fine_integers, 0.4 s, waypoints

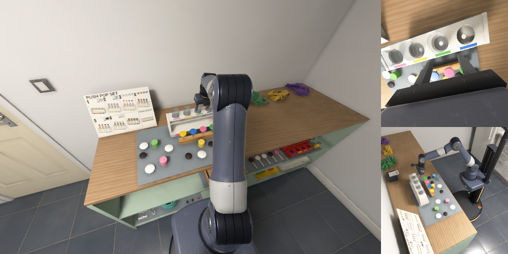R 650 -134 222, 27 1 -96, 2 -100 0, 64. Base. Head -17 46. Camera 19 130 744, 67 -20 -72, -28 -96 0
64969,-13375,22166,-31073,-237,-4243,6436,0,0,0,-2889,7969

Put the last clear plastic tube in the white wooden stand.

50428,-15603,19249,-31075,-229,-4199,6436,2,-10,2,-2883,7967
